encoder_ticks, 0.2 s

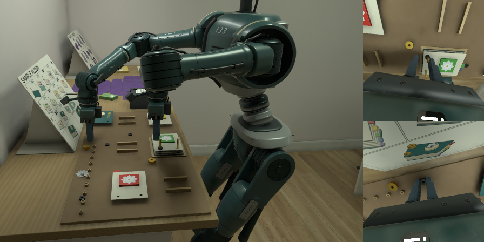R joints 81 18 -104 67 -92 71 -128, 545 -96 23, 1 0 -100, -2 -100 0, 15. L joints 89 27 -106 124 80 -77 88, 315 60 89, 0 -1 -100, -17 -99 1, 28. Torso joints 402. Base. Camera 414 1057 527, -17 -92 -36, -99 17 3
2972,2247,867,2809,1004,2859,593,15,3063,2357,845,3455,2960,1176,3051,28,402,0,0,2048

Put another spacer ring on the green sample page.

3003,2265,865,2876,1010,2876,638,10,3083,2437,838,3419,2988,1187,2789,28,401,0,0,2048
